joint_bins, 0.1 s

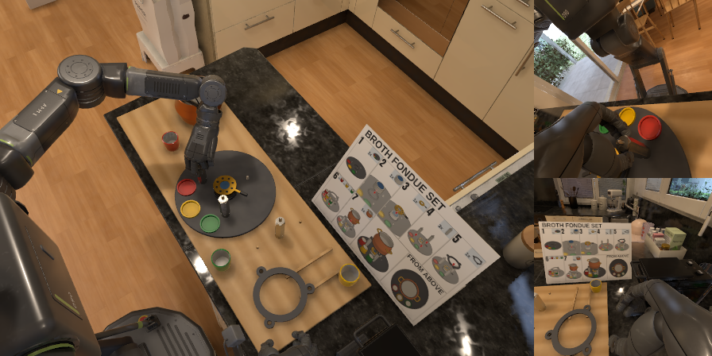R joints 116 99 -107 139 68 -58 82, 368 -312 230, 22 48 -85, 91 -42 0, 35, tips 15 21 124, 24 71 125, 6 72 125, -10 40 66, -22 39 60. L joints 89 38 -100 70 127 -94 -114, 454 217 102, 0 0 -100, 80 60 0, 17, tips 13 -31 124, 23 -63 126, 6 -62 125, -10 -42 56, -22 -42 51. Torso joints 390. Base. Camera 244 -437 1074, 30 45 -84, 84 -55 0

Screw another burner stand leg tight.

128 128 128 128 128 128 128 93 128 128 128 128 128 128 128 128 128 128 128 128 128 128 128 131 126 124 128 126 126 118 6 128 129 128 128 128 128 128 127 129 128 128 128 128 128 128 128 128 128 128
